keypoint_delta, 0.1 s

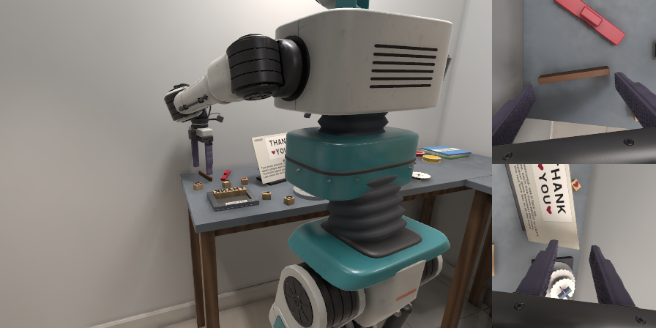R 231 106 1073, -25 88 41, -25 -47 85, 46. L -181 329 1042, 0 100 0, 56 0 -83, 115. Base. Camera 1174, 0 29 96, 100 1 0

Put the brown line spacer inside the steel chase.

R500500500 L500516500 B500500500
